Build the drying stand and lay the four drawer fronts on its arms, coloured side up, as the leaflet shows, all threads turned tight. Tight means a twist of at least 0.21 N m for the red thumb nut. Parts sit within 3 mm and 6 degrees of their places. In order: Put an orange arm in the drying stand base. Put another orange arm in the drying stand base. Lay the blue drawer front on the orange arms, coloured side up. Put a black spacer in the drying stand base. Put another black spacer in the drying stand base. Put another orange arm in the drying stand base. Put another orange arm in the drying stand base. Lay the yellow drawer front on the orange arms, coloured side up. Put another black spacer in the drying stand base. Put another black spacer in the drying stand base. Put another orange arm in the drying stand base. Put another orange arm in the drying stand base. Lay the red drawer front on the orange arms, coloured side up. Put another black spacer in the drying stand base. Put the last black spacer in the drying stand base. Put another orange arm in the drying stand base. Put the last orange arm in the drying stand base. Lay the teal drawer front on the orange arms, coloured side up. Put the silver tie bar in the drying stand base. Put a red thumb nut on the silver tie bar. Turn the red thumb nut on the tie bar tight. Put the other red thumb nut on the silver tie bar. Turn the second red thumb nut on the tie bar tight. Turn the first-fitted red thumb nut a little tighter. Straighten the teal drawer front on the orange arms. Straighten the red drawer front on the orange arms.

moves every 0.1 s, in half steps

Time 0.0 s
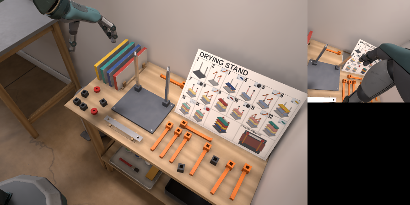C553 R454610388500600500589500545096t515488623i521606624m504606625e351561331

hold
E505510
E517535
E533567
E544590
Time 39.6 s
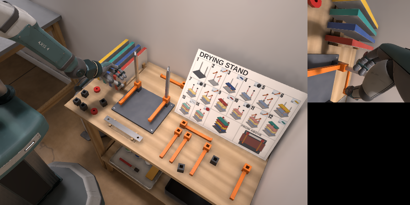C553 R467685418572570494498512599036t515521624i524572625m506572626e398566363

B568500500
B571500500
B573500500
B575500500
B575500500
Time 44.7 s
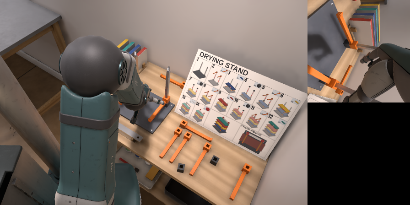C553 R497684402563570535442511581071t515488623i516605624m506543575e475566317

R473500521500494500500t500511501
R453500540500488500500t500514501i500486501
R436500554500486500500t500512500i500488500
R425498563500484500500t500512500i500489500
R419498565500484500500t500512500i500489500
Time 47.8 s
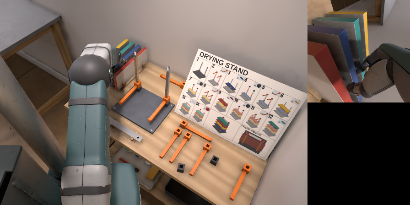C553 R460694463552570549424511564010t515529625i515565625m506543575e461603348

R505508506
R505506509
R506506508
R506506508
R505506506500502500500t500500499
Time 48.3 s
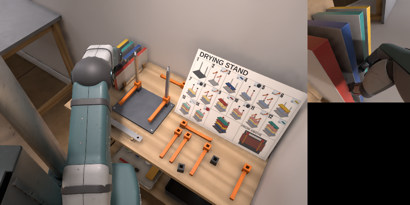C553 R462695465552570549424511565010t515529625i515564625m506543575e462605349

R505506506
hold
hold
hold
Rt500503501i500496500
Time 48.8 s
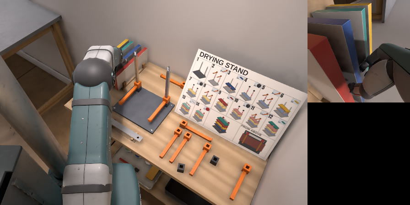C553 R462696466552570549425511565010t515529624i515564625m506543575e462607350

Ri500495500
Rt500504500i500495500
Rt501505499i501495499
Rt502517494i503484494m500500497
R500502500t502521492i504479491
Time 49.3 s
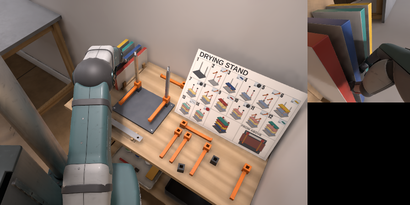C553 R463696466552570549425511565005t515532624i516561626m506543574e462607350

R500500500t501513496i502487495m500500497
R502494499t501511497m500500497
R502488499t501516495i502483494m500500497
R502482499t501513496i502486495m500500497
R502478499t501516494i503484494m500500497
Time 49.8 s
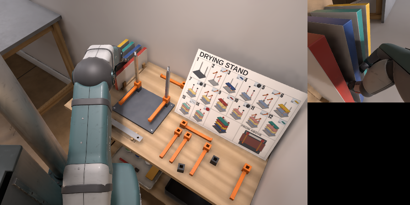C553 R462695466552570549425511565005t515532624i516560625m506544569e462606349

R502478499t501519493i503481493m500500497
R500476500t502522492i504478491m500500497
R500474500t503525490i505475489m500500497
R502472499t503527488i505473487m500500497
R503466498t503528488i505471486m500501498
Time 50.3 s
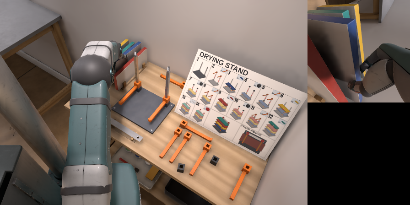C553 R462689466552570549425511565004t516533624i515560625m506544564e462602348

R502458499t502528488i506472486
R502450499m500501499
R502448499t501526489i505473487
R502444499
R502446499
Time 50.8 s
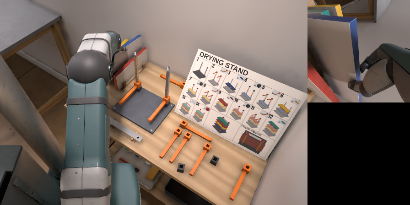C553 R462679466552570549425511565004t516534624i516560625m506545563e462596345

R500450500t502525490i504474488
R500456500
R500472500
hold
hold
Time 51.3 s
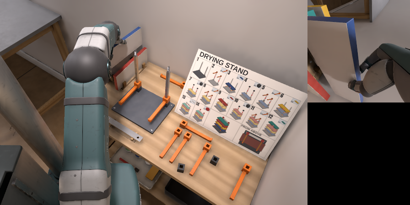C553 R462669467552570549425511565004t515534624i516560625m506545562e462593343

R500498497
Rt503524491i505475489
hold
hold
Rt502524490
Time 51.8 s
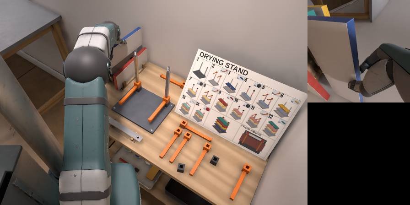C553 R463669466552570549425511565004t516533624i516560625m506545562e462592343

R500484487
R501460469
R500434446
R501416430500500500500
R501410425
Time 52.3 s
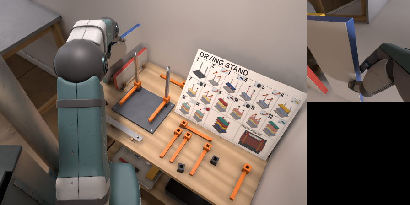C553 R463658457552570549425511565004t516533624i515560625m506545562e462580333

R503408423
R506410421
R511414417
R520420413500502500500t502525490i505474488
R530428409498506501500
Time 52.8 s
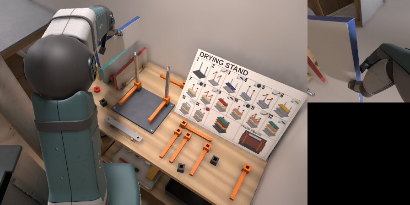C553 R464638439552569549425510565004t515533624i515560625m506545562e464563311

R542438405498508501500
R552450405497510500500
R560464406499512498500
R569478407499514498500
R574492407500516500500
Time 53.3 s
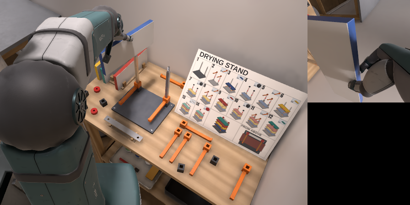C553 R475625415556570546430510570004t515534624i516560625m506545562e466554287

R579504409497518500500
R579522414497518500500
R574544420499518498500
R564568433500516500500
R548588449498514501500
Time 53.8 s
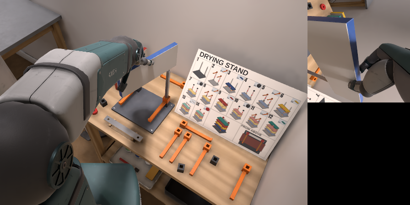C553 R495633391562569536442510581004t515534624i516560625m506545562e466552273

R535602467498510501500
R519608482
R509598493
R502582496
R500556497
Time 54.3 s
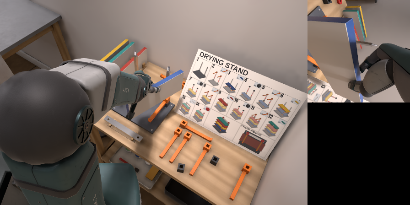C553 R499658387564570533446511583004t515534624i516560625m506545562e469554286

R499526498500500500500
R500504500
hold
hold
hold
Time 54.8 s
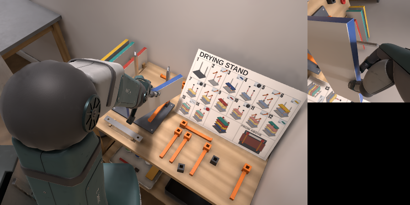C553 R499662387564570533446511583004t515534624i516560625m506545562e470554289

hold
B500500493
B500500481
R502498499 B500500466
B500500452
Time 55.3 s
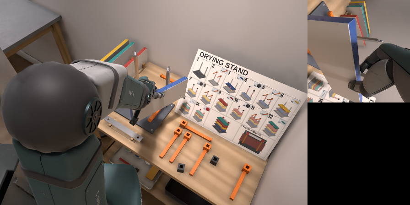C553 R505662384565570529450511586004t515534624i516560625m506545562e471554288

B500500441
R500498497 B500500432
B500500426
R501498498 B500500422
R501498498 B500500422
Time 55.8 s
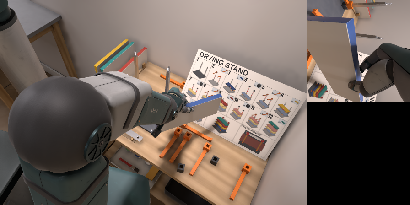C553 R528662370570570515470511595004t515534624i516560625m506545562e475554282

B500500423
B500500428
B500500435
B500500446
B500500458
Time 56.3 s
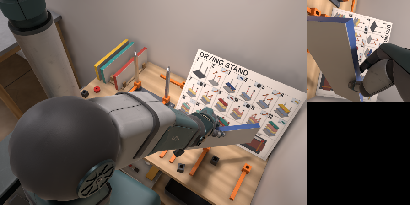C553 R553662344571570495496511599004t515534624i516560625m506545562e477554276

B500500472
R497498501 B500500485
B498500496
B494500501
B487500501
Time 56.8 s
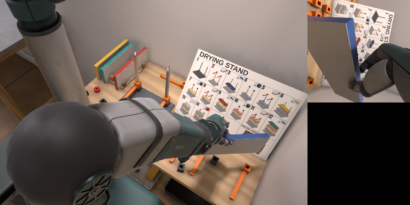C553 R555662340571570491502511599004t515534624i516560625m506545562e476554275

B481500501
B475500500
B469500500
B463500500
B458500500
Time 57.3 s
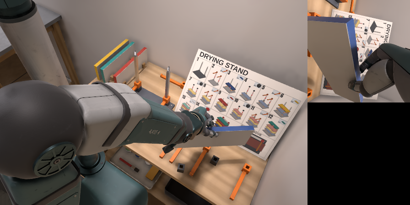C553 R544662347571570491502511599004t515534624i516560625m506545562e465554283

B453500500
B448500500
Rt503524490 B443500500
B439500500
B436500500
